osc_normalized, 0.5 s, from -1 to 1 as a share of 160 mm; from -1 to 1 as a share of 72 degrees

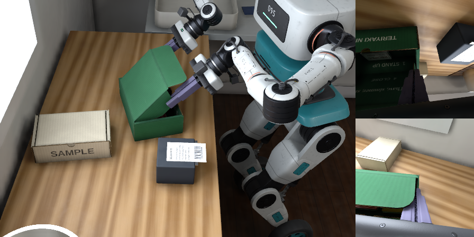R 509 -113 129, 79 0 -62, -4 -100 -4, 2. L 506 106 127, 78 0 -62, -5 100 -5, 2. Base. Camera 829 1148 1024, -24 -71 -66, -96 29 3

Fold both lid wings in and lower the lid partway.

[-0.024, -0.001, -0.048, -0.020, -0.055, 0.017, 1.00, -0.023, 0.006, -0.047, 0.016, -0.058, -0.015, 1.00, 0.000, 0.000, 0.000]
